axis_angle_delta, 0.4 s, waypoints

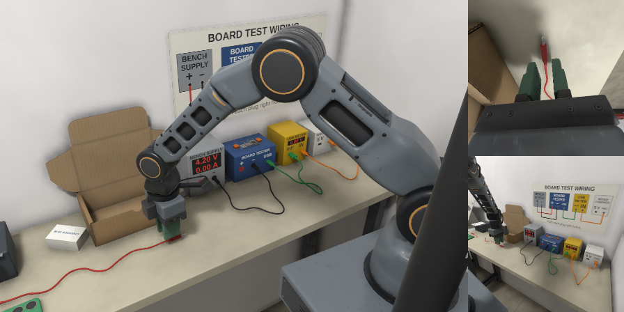R 429 339 41, 0 -1 -100, -99 -17 0, 21. Base. Camera -222 485 623, 77 -37 -51, -43 -90 0

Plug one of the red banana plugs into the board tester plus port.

position: -0.1 0.1 -0.9; rotation: 0.19 0.06 -0.98 5.5
base: 0.0 0.0 0.0
